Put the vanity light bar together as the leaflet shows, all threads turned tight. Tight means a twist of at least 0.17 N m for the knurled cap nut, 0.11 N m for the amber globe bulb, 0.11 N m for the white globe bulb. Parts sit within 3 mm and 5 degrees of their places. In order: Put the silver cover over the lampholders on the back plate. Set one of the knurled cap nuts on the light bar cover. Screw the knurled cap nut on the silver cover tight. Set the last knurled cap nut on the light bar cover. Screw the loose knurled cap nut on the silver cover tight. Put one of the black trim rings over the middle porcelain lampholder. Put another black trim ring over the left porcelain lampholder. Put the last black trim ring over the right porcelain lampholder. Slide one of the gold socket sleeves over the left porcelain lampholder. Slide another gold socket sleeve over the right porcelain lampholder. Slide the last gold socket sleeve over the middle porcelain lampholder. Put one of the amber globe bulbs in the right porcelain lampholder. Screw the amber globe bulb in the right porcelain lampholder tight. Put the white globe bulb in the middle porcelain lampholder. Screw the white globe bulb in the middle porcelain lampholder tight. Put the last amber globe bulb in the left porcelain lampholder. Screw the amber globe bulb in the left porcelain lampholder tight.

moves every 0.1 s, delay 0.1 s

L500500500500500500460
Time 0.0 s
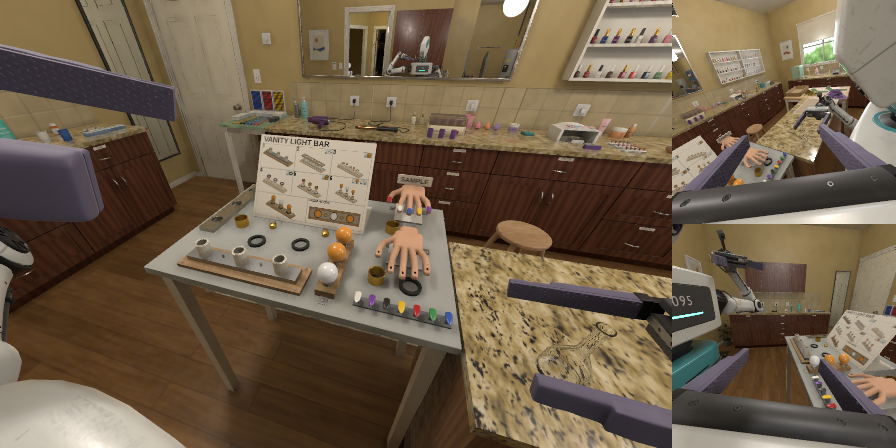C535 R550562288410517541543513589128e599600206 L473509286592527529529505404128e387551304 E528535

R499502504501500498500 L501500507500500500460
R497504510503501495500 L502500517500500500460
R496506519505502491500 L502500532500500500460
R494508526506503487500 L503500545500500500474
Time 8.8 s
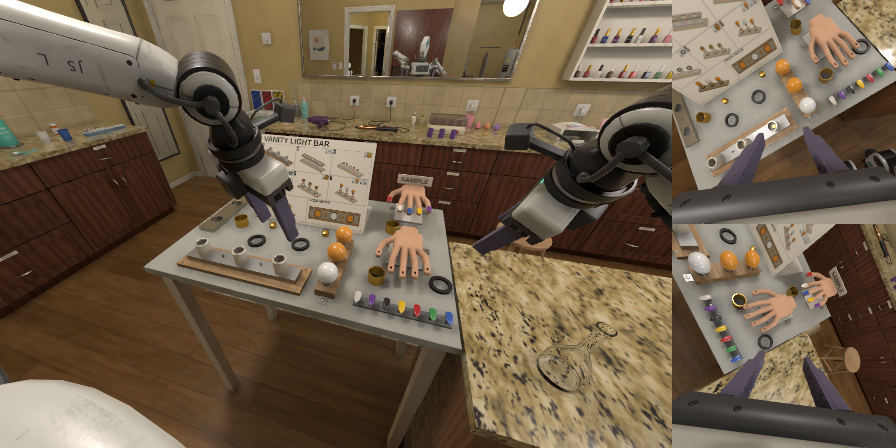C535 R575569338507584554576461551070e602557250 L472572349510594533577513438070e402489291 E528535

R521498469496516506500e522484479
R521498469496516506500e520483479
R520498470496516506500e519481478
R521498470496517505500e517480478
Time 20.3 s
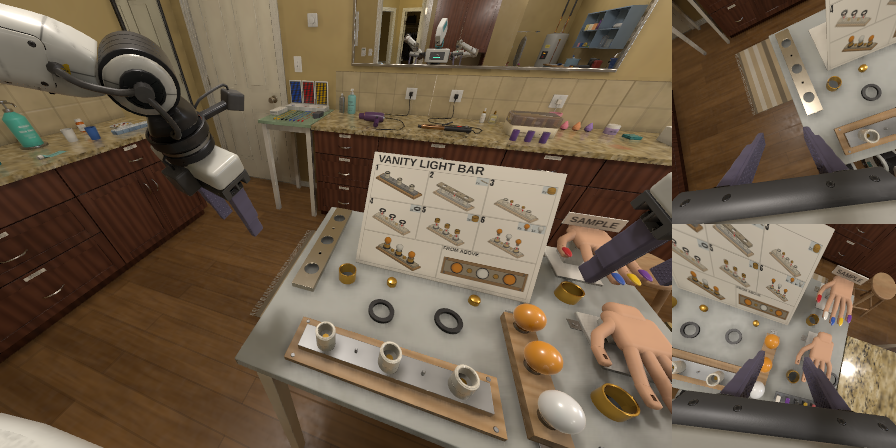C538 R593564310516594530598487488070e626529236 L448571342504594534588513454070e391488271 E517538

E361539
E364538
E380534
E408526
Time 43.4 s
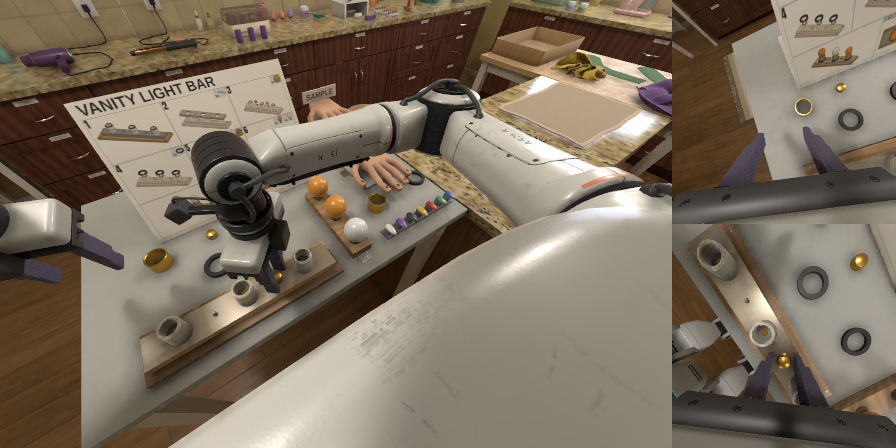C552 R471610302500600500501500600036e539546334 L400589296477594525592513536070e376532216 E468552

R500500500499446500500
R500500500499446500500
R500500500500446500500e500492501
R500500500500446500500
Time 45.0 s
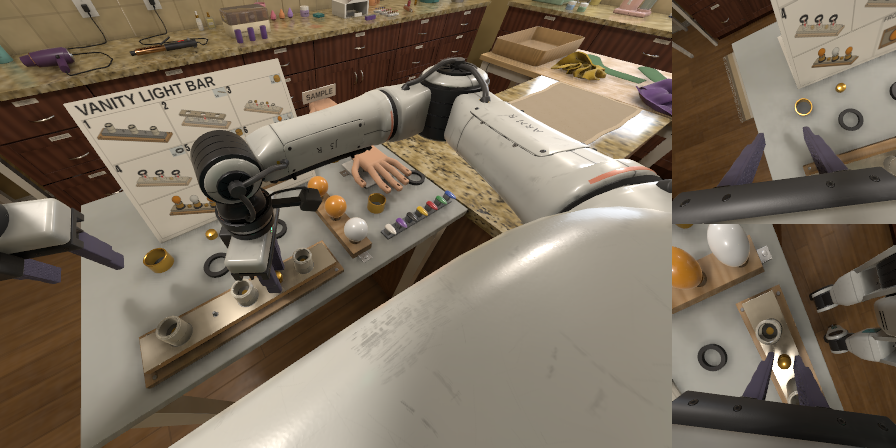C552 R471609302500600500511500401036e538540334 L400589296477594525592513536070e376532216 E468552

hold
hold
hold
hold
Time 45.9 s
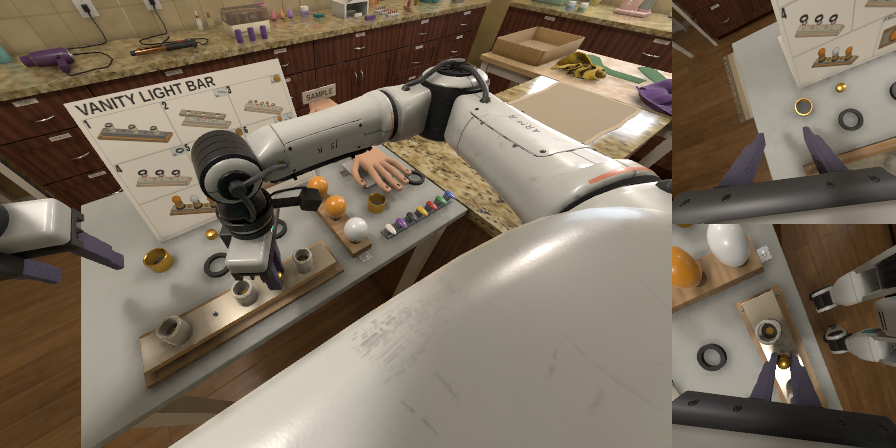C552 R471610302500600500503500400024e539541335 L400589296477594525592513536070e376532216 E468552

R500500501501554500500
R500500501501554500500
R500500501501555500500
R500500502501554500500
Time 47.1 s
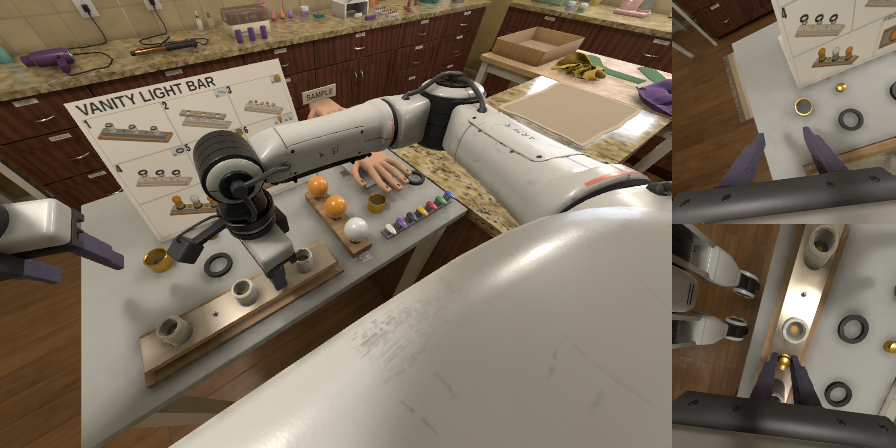C552 R471610302499600499442500582024e539544334 L400589296477594525592513536070e376532216 E468552

R501500501501554500500
R501500501500553500500
R502500501500553500500
R502500501500554500500
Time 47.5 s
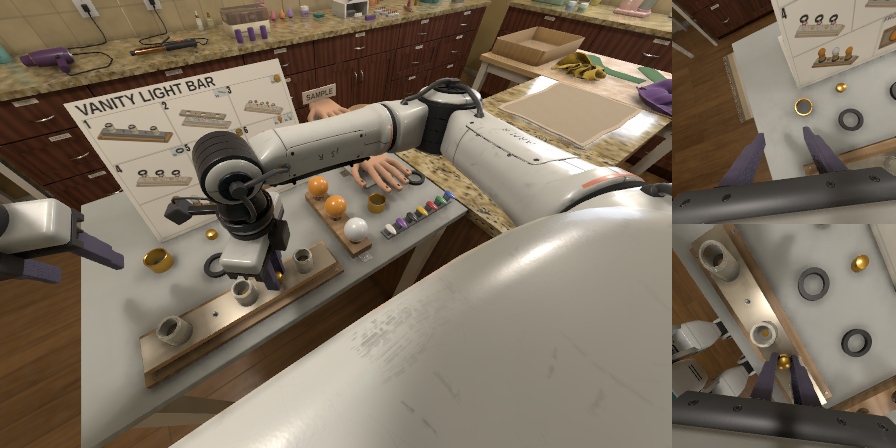C552 R471610302500600500520500598024e539546334 L400589296477594525592513536070e376532216 E468552

R501500501500554499500
R501500500500554499500
R501500500500554500500e501501500
R501500500500554500500
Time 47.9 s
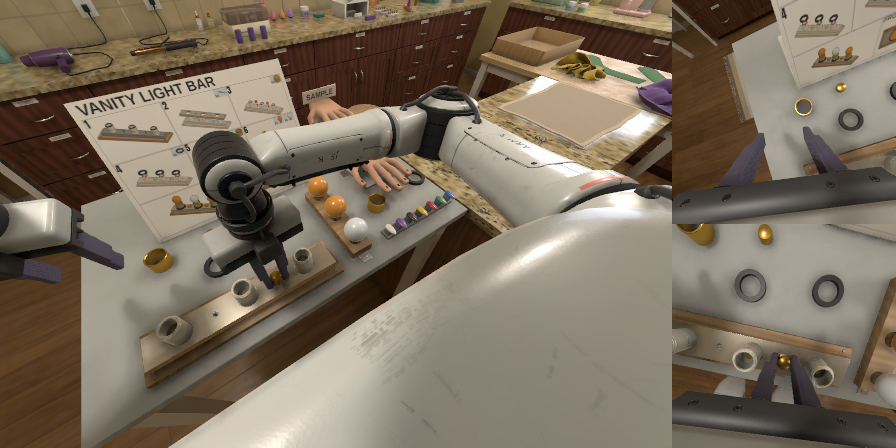C552 R471610302500600500579500561024e539549334 L400589296477594525592513536070e376532216 E468552

R501500500500554499500
R501500500500553500500
R501500500500553500500
R501500500500551499512
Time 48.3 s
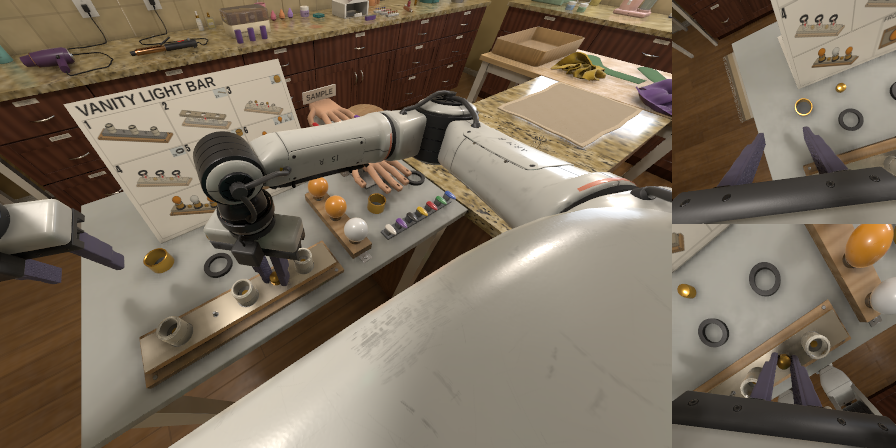C552 R471610302500600500596500474024e539550333 L400589296477594525592513536070e376532216 E468552

R500500500500535500500
R500500500500513500500
R500500500500483500500
R500500500500458499500
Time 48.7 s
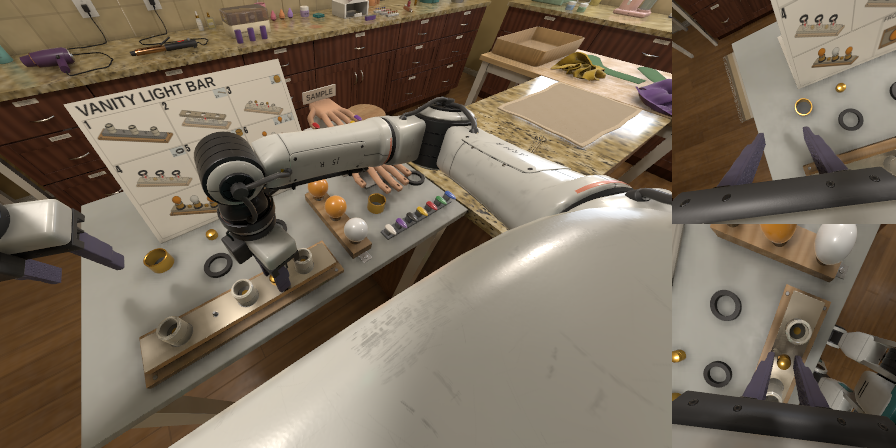C552 R471610302500600500571500430036e539552333 L400589296477594525592513536070e376532216 E468552

R500500500500448499500
R500500500500446500500
R500499500500446500500
R500500500500446500500
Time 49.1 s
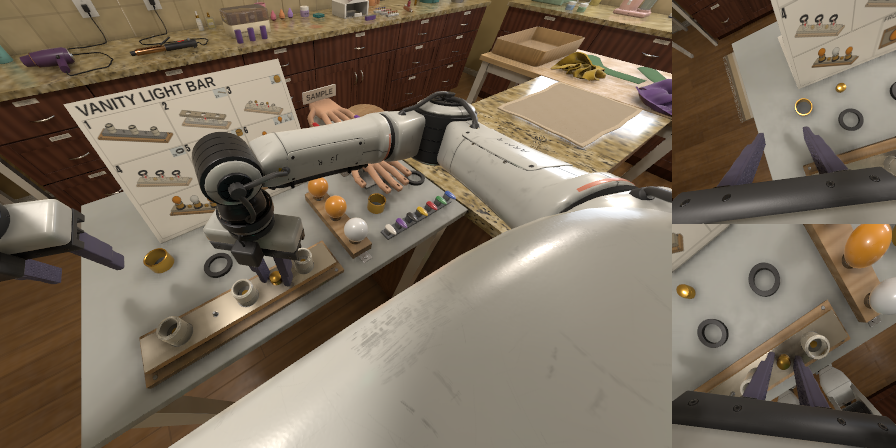C552 R471610302500600500599500483036e539550333 L400589296477594525592513536070e376532216 E468552

R500500499499446500500
R500500500499446500500
R500500500500446500500
R500500500500447500500
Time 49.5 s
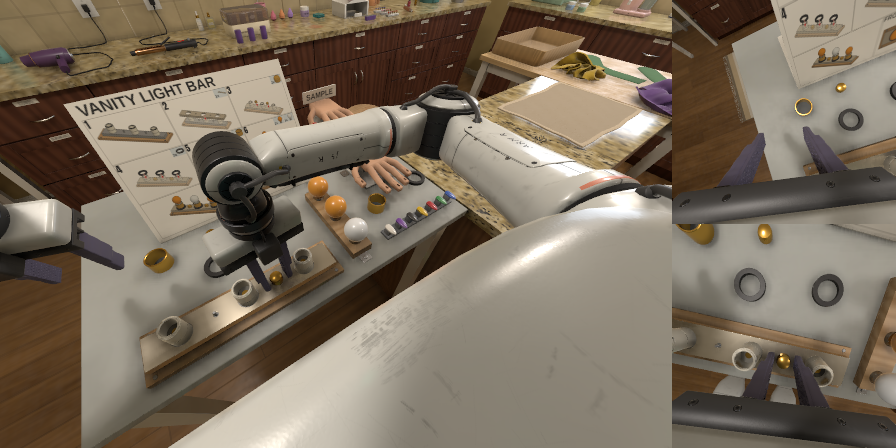C552 R471610302500600500573500569036e539548334 L400589296477594525592513536070e376532216 E468552

R500500500500447500500
R500500500500446500500
R500500500500446500500
R500500500500446500500
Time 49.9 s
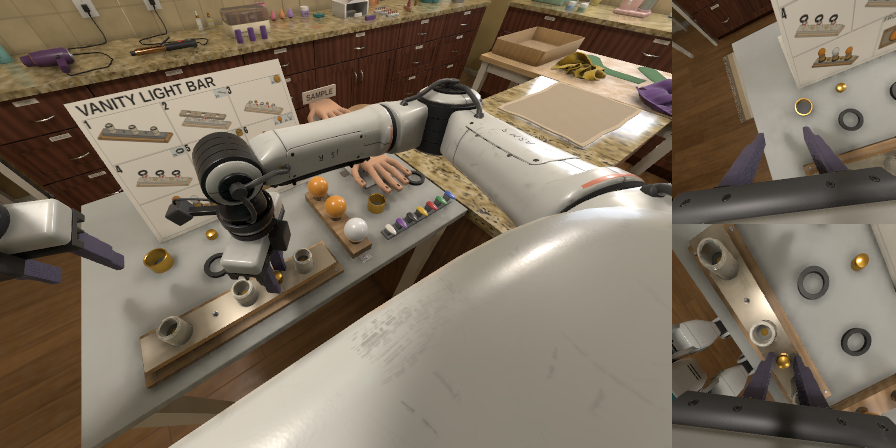C552 R471610302500600500510500599036e539546334 L400589296477594525592513536070e376532216 E468552

R500500500499446500500
R500500500499446500500
R500500500500446500500
R500500500500446500500
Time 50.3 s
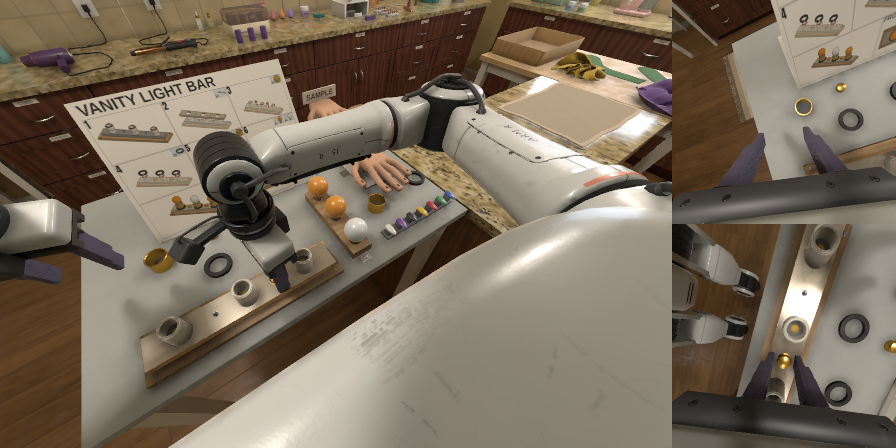C552 R471610302500600500427500568036e539545334 L400589296477594525592513536070e376532216 E468552

R500500500500446500500
R500500500500447500500
R500500500500447500500
R500500500500446500500e498492500
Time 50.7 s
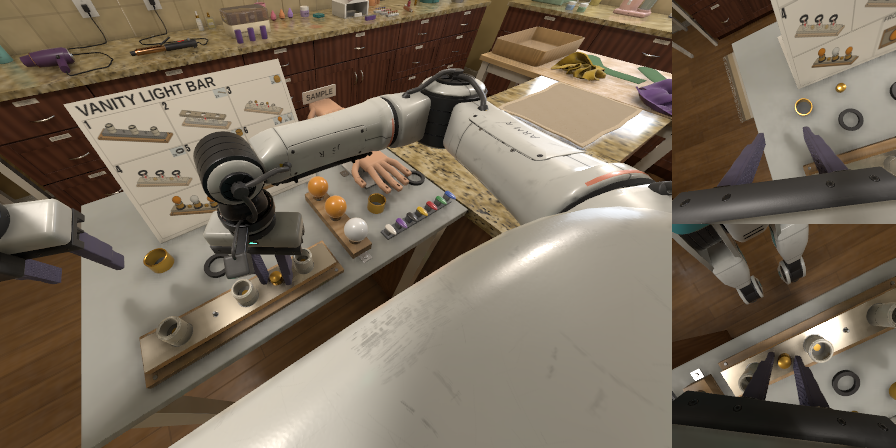C552 R471610302500600500400500493036e539543334 L400589296477594525592513536070e376532216 E468552

R500500500500446500500
R500499500500446500500
R500500500500446500500
R500500500500446500500
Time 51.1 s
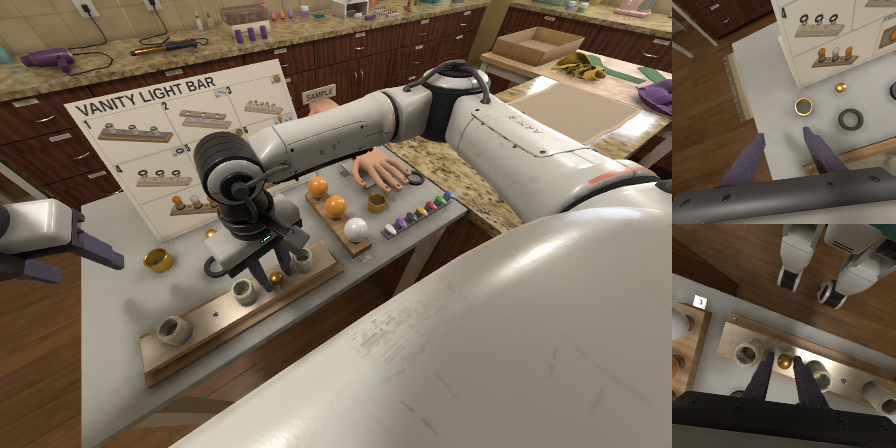C552 R471610302500600500430500429036e539541335 L400589296477594525592513536070e376532216 E468552

R500500500500446500500
R499500500500450500478
R500500500500466500500
R500500500500483500500
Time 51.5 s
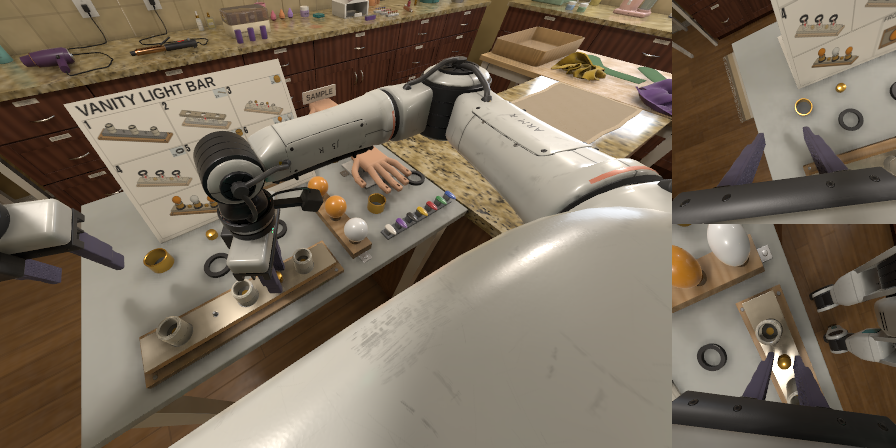C552 R471610302500600500512500401036e539540335 L400589296477594525592513536070e376532216 E468552

hold
R500500501501499500500
hold
hold
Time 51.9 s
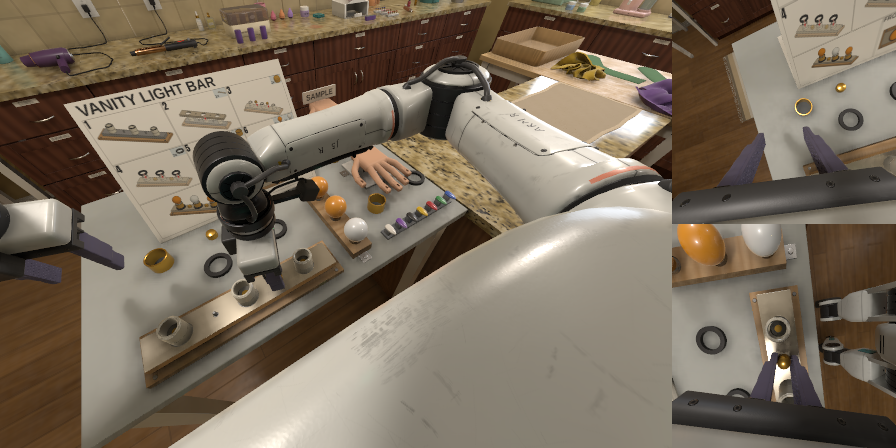C552 R471610302500600500527500404024e539540335 L400589296477594525592513536070e376532216 E468552

hold
hold
R500500501500523500500
R500500501500546500500
R500500501500553500500
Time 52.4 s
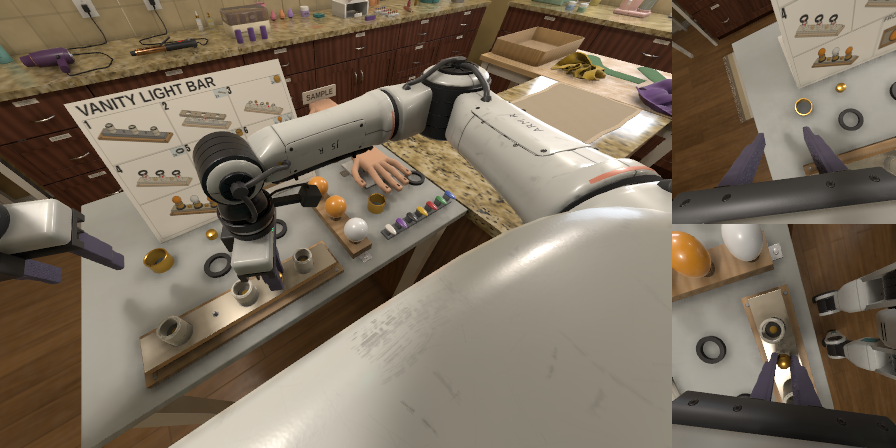C552 R471610302500600500504500400024e539540335 L400589296477594525592513536070e376532216 E468552

R500500501500554500500
R500500501500555500500
R500500501500555500500
R500500501500554500500
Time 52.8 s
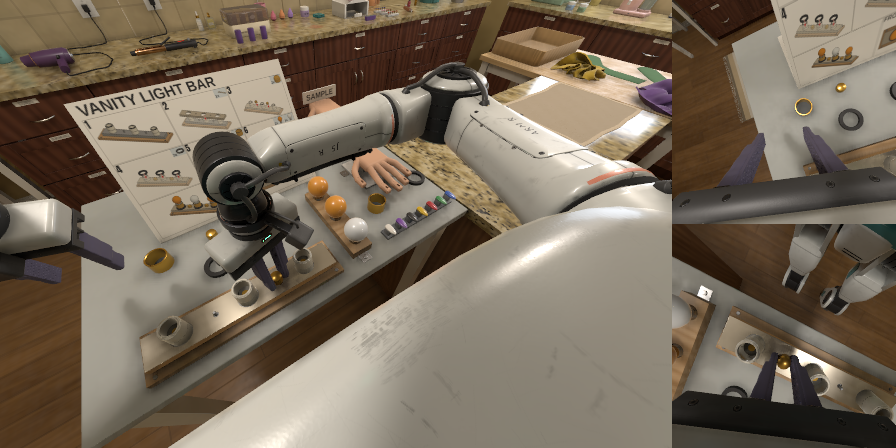C552 R471610302500600500430500429024e539542334 L400589296477594525592513536070e376532216 E468552

R500500501500554500500e500500500
R500500502500555500500
R500500502500555500500
R501500502501554500500
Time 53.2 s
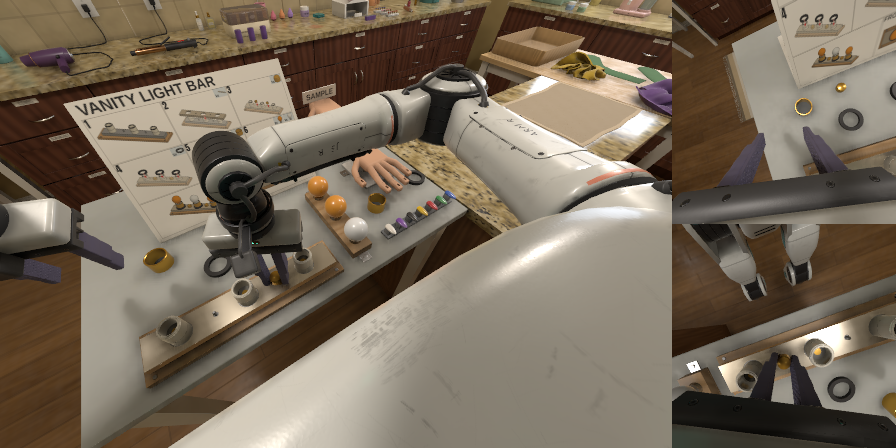C552 R471610302500600500400500503024e539542334 L400589296477594525592513536070e376532216 E468552

R501500502501554500500
R501500502500555500500
R501500502500555500500
R501500501501554499500
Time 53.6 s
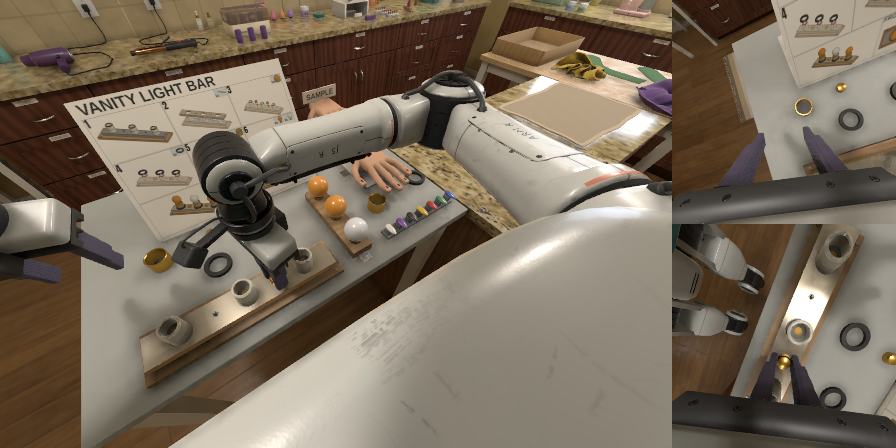C552 R471610302500600500434500575024e539544334 L400589297477594525592513536070e376532216 E468552

R501500501501554499500
R501500501500555500500
R501500501500555500500
R501500501500554500500
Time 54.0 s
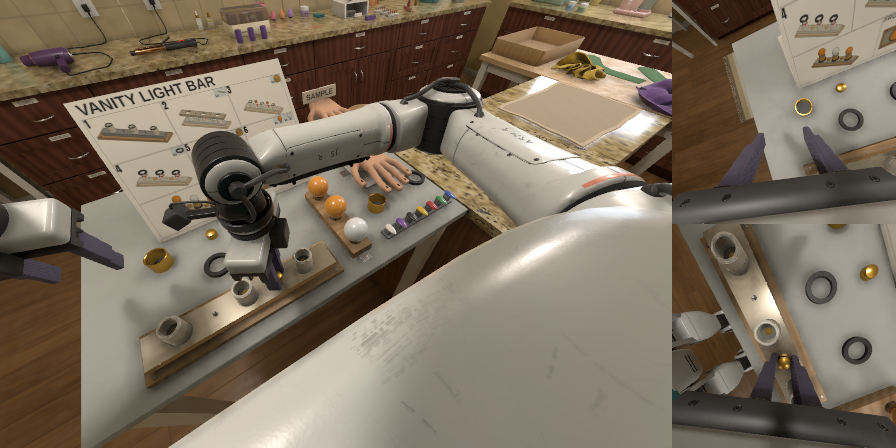C552 R471610302500600500500500600024e539546334 L400589296477594525592513536070e376532216 E468552

R501500501500554500500
R501500501500554500500
R501500501500554500500e501501500
R501500500500554500500
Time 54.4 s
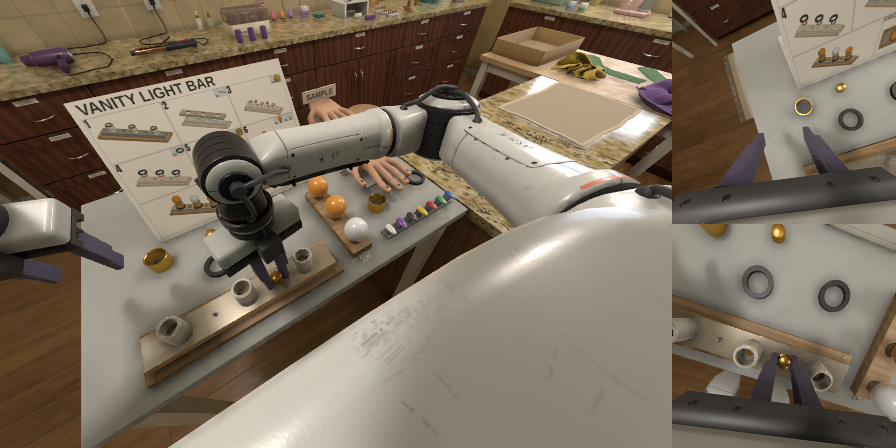C552 R471610302500600500579500561024e539548334 L400589296477594525592513536070e376532216 E468552

R501500500500554500500
R501500500500554500500
R501500500500554500500
R501500500500554500500
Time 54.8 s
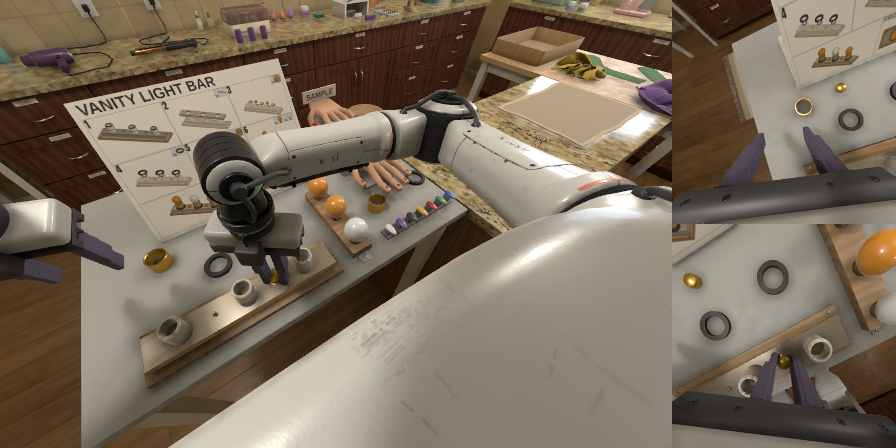C552 R471610302500600500599500483024e539550333 L400589296477594525592513536070e376532216 E468552

R501500500500550500512
R500500500500534500500
hold
R500500500500483500500
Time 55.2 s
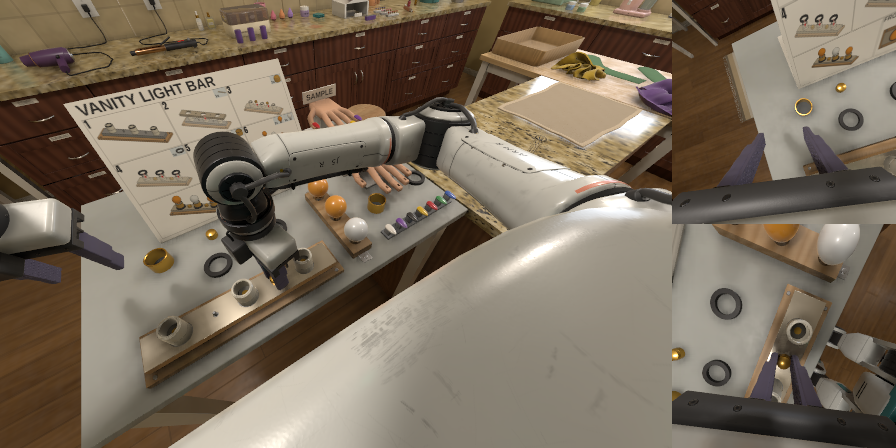C552 R471610302500600500571500430029e539552333 L400589296477594525592513536070e376532216 E468552

R500500500500458500500
R500500500500448500500
R500500500500447500500
R500500500500446500500
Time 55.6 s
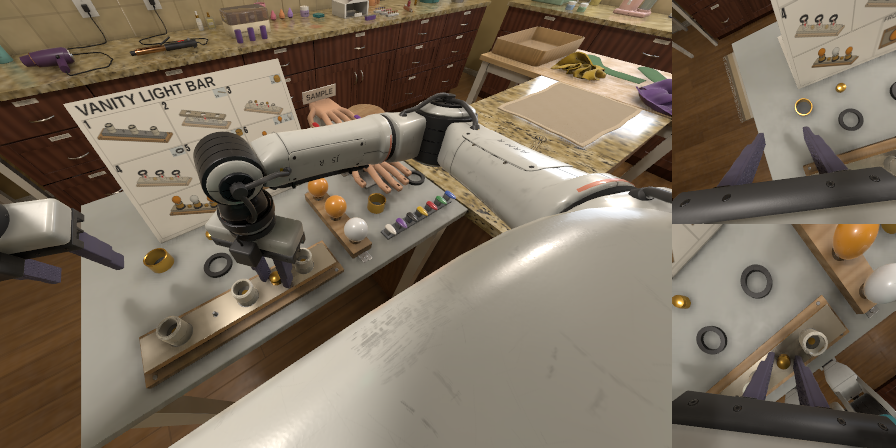C552 R471610302500600500599500483036e539551333 L400589296477594525592513536070e376532216 E468552

R500500500500446500500
R500500500500446500500
R500500500500446500500
R500500500500446500500
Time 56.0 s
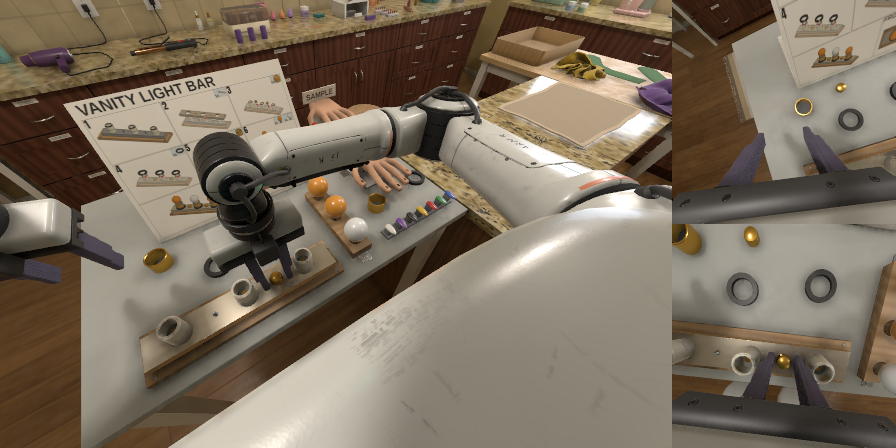C552 R471610302500600500580500561036e539549334 L400589296477594525592513536070e376532216 E468552

R500500500500446500500
R500500500500446500500
R500500500500447500500
R500500500500447500500
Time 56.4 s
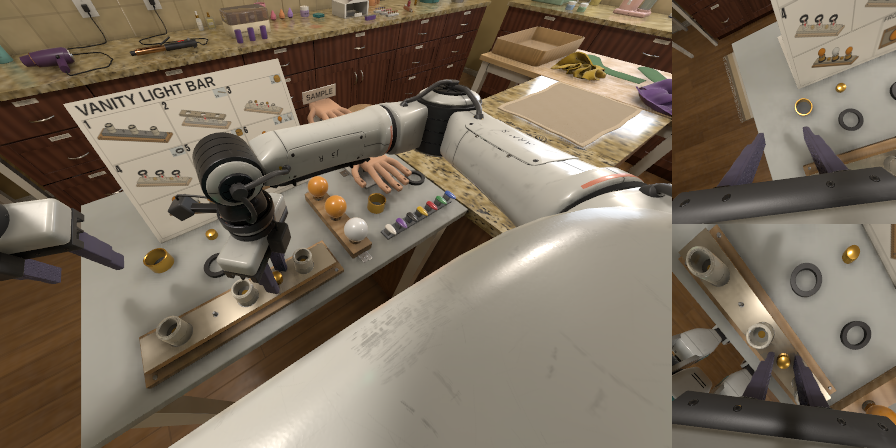C552 R471610302500600500510500600036e539547334 L400589296477594525592513536070e376532216 E468552

R500500500500446500500
R500500500500446500500e500491501
R500500500500446499500
R500499500500446499500
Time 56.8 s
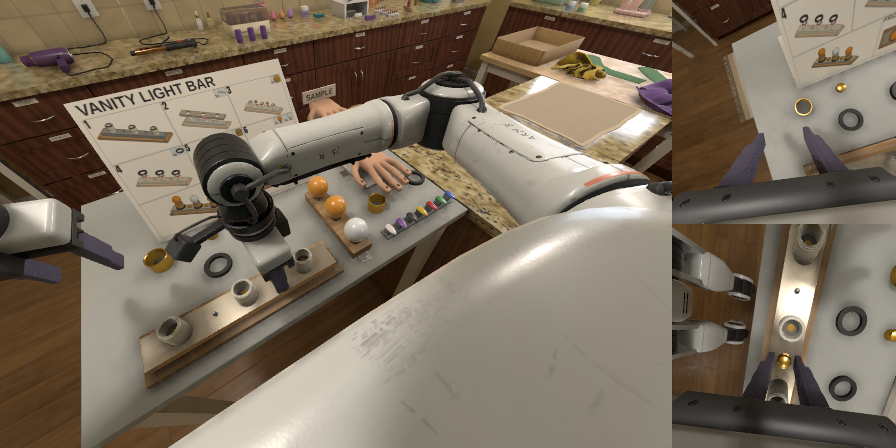C552 R471610302500600501434499575036e539544334 L400589296477594525592513536070e376532216 E468552

R500500500499446500500
R500500500499446500500
R500500500500447500500
R500500500500447500500
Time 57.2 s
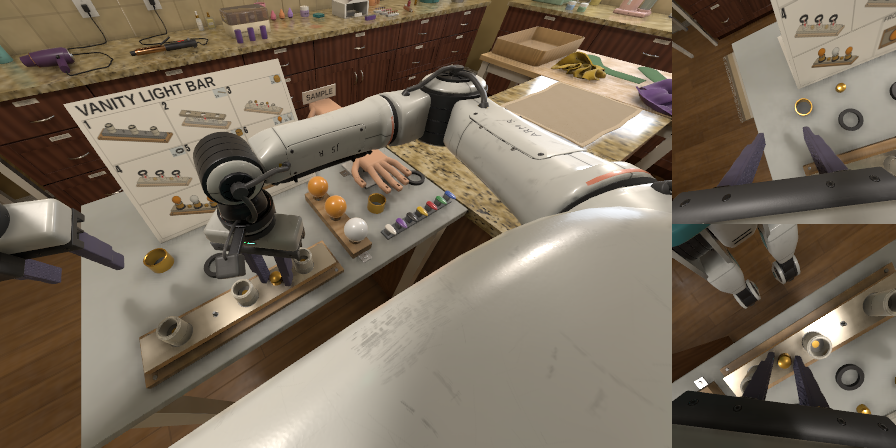C552 R471610302500600500400500503036e539542334 L400589296477594525592513536070e376532216 E468552

R500500500500446500500
R500500500500446500500
R500500500500446500500
R500500500500446500500
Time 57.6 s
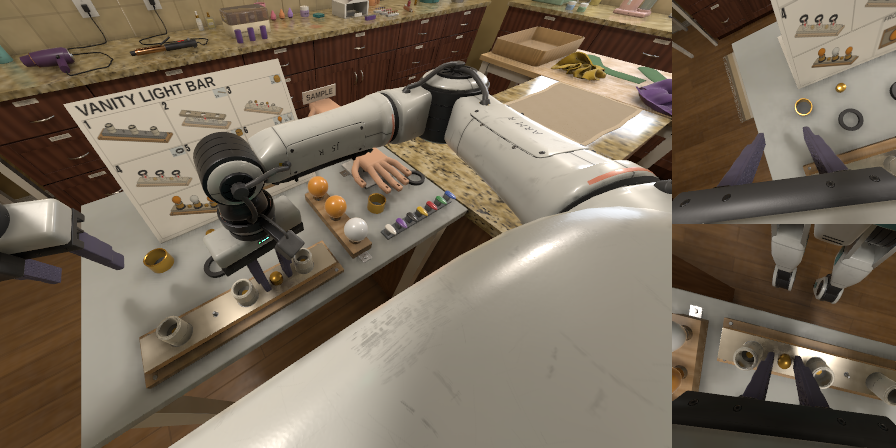C552 R471610302500600500429500429036e539541334 L400589296477594525592513536070e376532216 E468552

R500500500500446500500
R500500500500446500500
R500500500500450500477
R500500500500466500500
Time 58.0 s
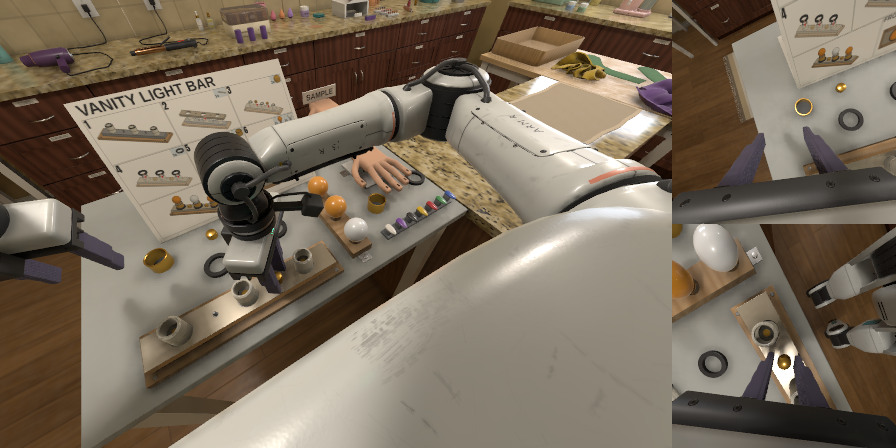C552 R471610302500600500503500400036e539540335 L400589296477594525592513536070e376532216 E468552

R500500500501483500500
hold
R500500501500499500500
hold
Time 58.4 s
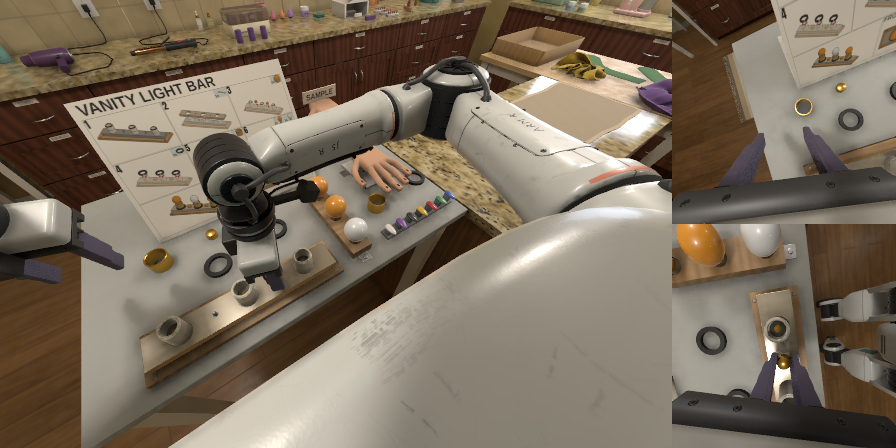C552 R471610302500600500527500404024e539540335 L400589296477594525592513536070e376532216 E468552

hold
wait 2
R500500501500523500500
R500500501500546500500
R500500501500553500500
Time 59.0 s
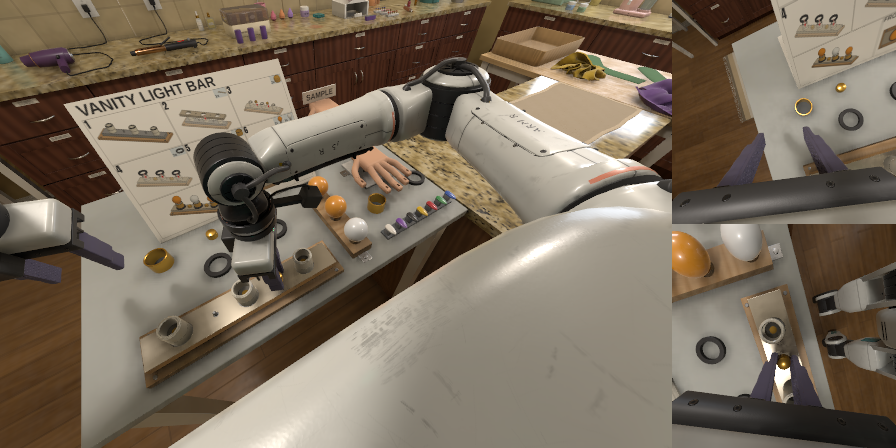C552 R471610302500600500514500401024e539540335 L400589296477594525592513536070e376532216 E468552

R500500501500554500500e500500500
R500500501500555500500
R500500501500555500500
R500500502500555500500
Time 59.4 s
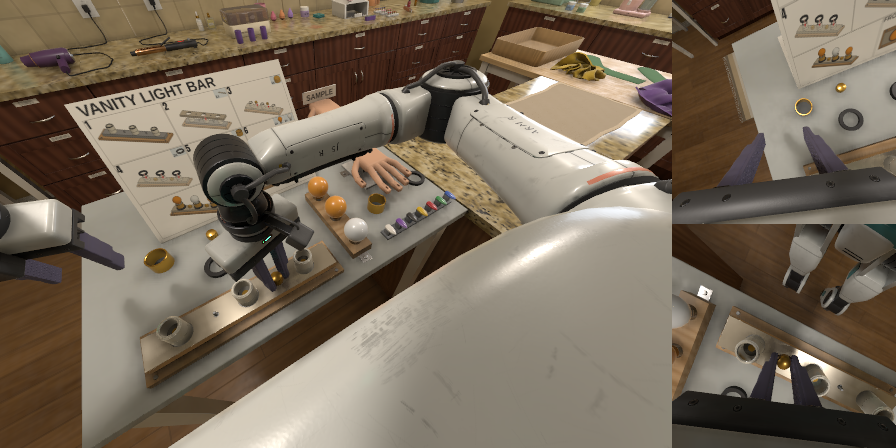C552 R471610302500600500430500428024e539541335 L400589297477594525592513536070e376532216 E468552

R500500502500555500500
R500500502500555500500
R500500502501555500500
R501500502501555500500
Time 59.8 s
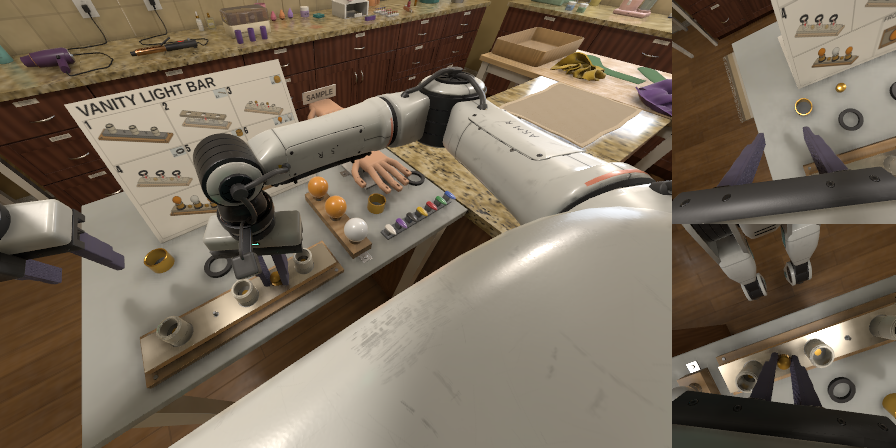C552 R471610302500600500400500502024e539543334 L400589297477594525592513536070e376532216 E468552

R501500502500554500500
R501500502500554500500
R501500502501555500500e500501500
R501500502501555499500
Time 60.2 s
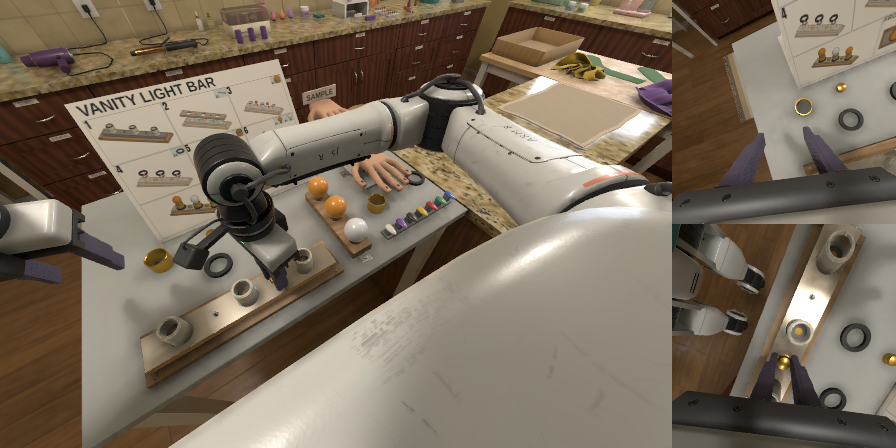C552 R471610302500600500433500574024e539545334 L400589296477594525592513536070e376532216 E468552

R502500502500555499500
R502500501500555500500
R502500501501555500500
R502500501500555499500
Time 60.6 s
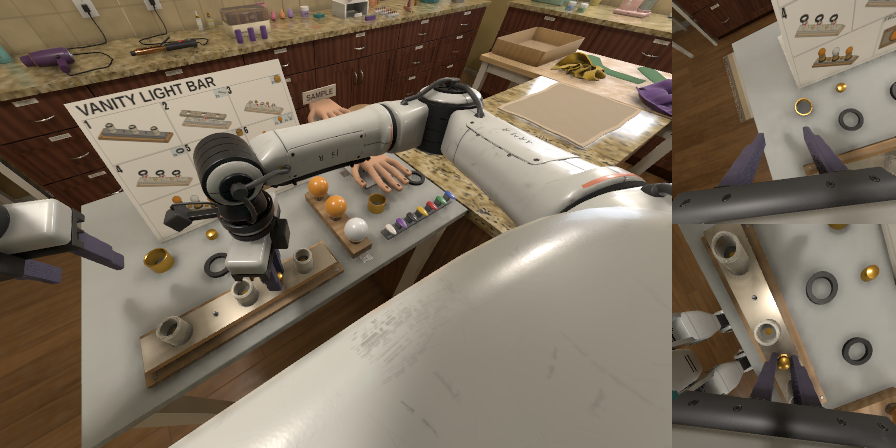C552 R471610302500600500509500600024e539546334 L400589296477594525592513536070e376532216 E468552

R502500501500554499500
R502500501500554500500
R502500500501555500500
R501500500500555499500e500502500
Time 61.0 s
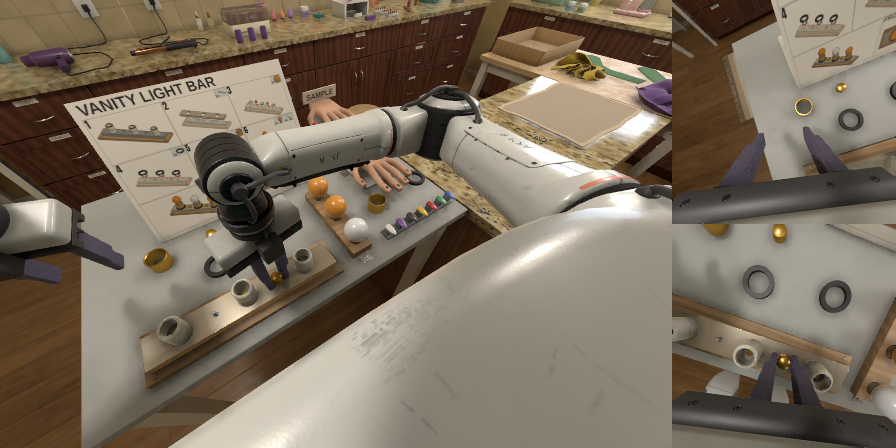C552 R471610302500600500572501569024e539548334 L400589296477594525592513536070e376532216 E468552

R501500500500555499500
R501500500500554500500
R501500500500553500500
R501500500500554500500
